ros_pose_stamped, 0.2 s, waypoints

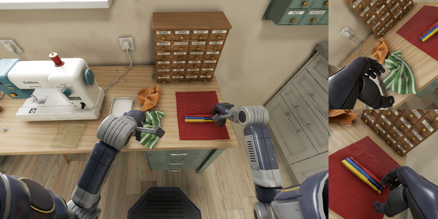R 466 -256 297, 0 0 -100, 99 13 0, 43, tips 15 18 124, 21 76 126, 4 77 125, -12 76 122, -28 79 109. L 372 94 377, 0 1 -100, -100 8 0, 61, tips 15 -9 124, 21 -86 125, 4 -85 125, -12 -84 122, -28 -87 109. Base. Head 0 55. Camera 104 0 904, 57 0 -82, 0 -100 0
right_pose: {position: {x: 0.4661, y: -0.2563, z: 0.2974}, orientation: {x: -0.661, y: -0.750, z: 0.000, w: 0.002}}
right_gripper: {position: 0.0431}
right_thumb: {thumb_x: 0.0153, thumb_y: 0.0184, thumb_z: 0.1243}
right_index: {index_x: 0.0210, index_y: 0.0758, index_z: 0.1256}
right_middle: {middle_x: 0.0040, middle_y: 0.0772, middle_z: 0.1252}
right_ring: {ring_x: -0.0124, ring_y: 0.0764, ring_z: 0.1220}
right_little: {little_x: -0.0277, little_y: 0.0787, little_z: 0.1092}
left_pose: {position: {x: 0.3716, y: 0.0939, z: 0.3770}, orientation: {x: -0.679, y: 0.734, z: 0.003, w: 0.003}}
left_gripper: {position: 0.0614}
left_thumb: {thumb_x: 0.0153, thumb_y: -0.0093, thumb_z: 0.1244}
left_index: {index_x: 0.0209, index_y: -0.0860, index_z: 0.1254}
left_middle: {middle_x: 0.0042, middle_y: -0.0854, middle_z: 0.1252}
left_ring: {ring_x: -0.0123, ring_y: -0.0843, ring_z: 0.1215}
left_little: {little_x: -0.0277, little_y: -0.0866, little_z: 0.1089}
base: {forward: 0.0000, left: 0.0000, turn_left: 0.000}
head: {pan: 0.001, tilt: 0.961}

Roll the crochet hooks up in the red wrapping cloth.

right_pose: {position: {x: 0.4558, y: -0.2709, z: 0.2988}, orientation: {x: -0.652, y: -0.759, z: 0.000, w: 0.002}}
right_gripper: {position: 0.0417}
right_thumb: {thumb_x: 0.0150, thumb_y: 0.0201, thumb_z: 0.1243}
right_index: {index_x: 0.0210, index_y: 0.0743, index_z: 0.1256}
right_middle: {middle_x: 0.0041, middle_y: 0.0765, middle_z: 0.1252}
right_ring: {ring_x: -0.0124, ring_y: 0.0757, ring_z: 0.1219}
right_little: {little_x: -0.0277, little_y: 0.0779, little_z: 0.1092}
left_pose: {position: {x: 0.3798, y: 0.0545, z: 0.3694}, orientation: {x: -0.669, y: 0.743, z: 0.001, w: 0.001}}
left_gripper: {position: 0.0546}
left_thumb: {thumb_x: 0.0157, thumb_y: -0.0162, thumb_z: 0.1238}
left_index: {index_x: 0.0209, index_y: -0.0811, index_z: 0.1254}
left_middle: {middle_x: 0.0043, middle_y: -0.0816, middle_z: 0.1251}
left_ring: {ring_x: -0.0123, ring_y: -0.0809, ring_z: 0.1215}
left_little: {little_x: -0.0277, little_y: -0.0825, little_z: 0.1090}
base: {forward: -0.0001, left: 0.0001, turn_left: 0.000}
